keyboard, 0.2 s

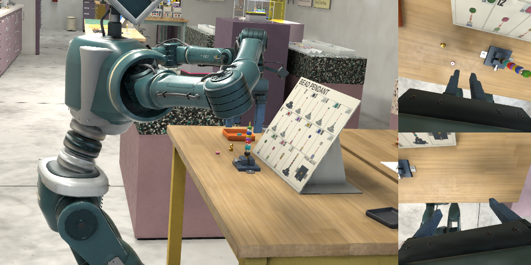R 142 329 1519, 0 100 -1, 40 -1 -92, 110. L 119 415 1910, 0 100 0, 19 0 -98, 25. Base. Camera 1383, 1 23 97, 100 -6 0

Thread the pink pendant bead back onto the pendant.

L> a12 f34 w19
